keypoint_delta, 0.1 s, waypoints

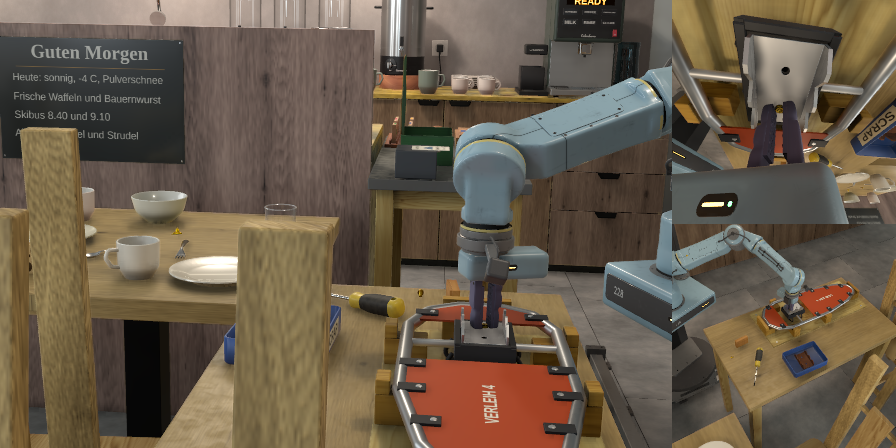R 188 372 1171, -1 100 0, -97 0 -22, 9. Base. Camera 445, 0 21 98, 100 -2 0

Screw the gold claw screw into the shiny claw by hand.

R501501503488500483509500514 B500500500
